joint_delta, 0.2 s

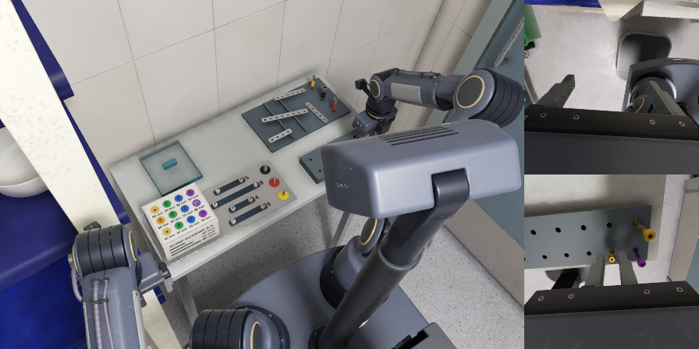R joints 48 18 22 107 -32 51 -9, 372 -419 921, 0 0 -100, 2 -100 0, 20. L joints -34 -36 -17 119 -29 101 16, 190 311 1124, 0 0 -100, 0 -100 0, 110. Torso joints 515. Base. Camera -126 276 1944, 45 -31 -84, -52 -85 4

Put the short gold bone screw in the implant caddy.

R500500500499500501500480
